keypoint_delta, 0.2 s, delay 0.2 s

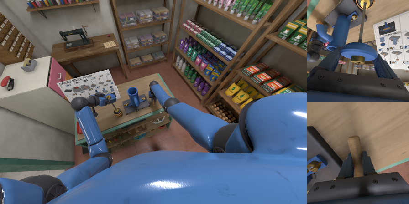R 6 854 554, 0 100 0, 100 0 8, 25. L -320 611 416, 26 71 65, -93 0 37, 86. Base. Camera 901, 0 85 53, 100 0 0

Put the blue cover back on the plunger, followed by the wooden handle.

R500500500525500501476500498 L501512498513500496486500507 B500500500
